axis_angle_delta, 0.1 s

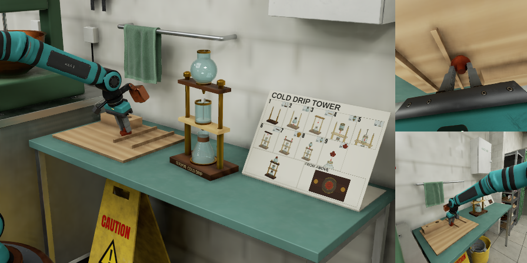R 680 100 828, 33 7 -94, -21 98 0, 28. Camera -262 -1679 1466, 56 77 -31, 81 -59 0

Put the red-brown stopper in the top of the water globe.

position: 0.0 0.0 0.0; rotation: -0.02 0.08 -1.00 0.5; gripper: 0.0
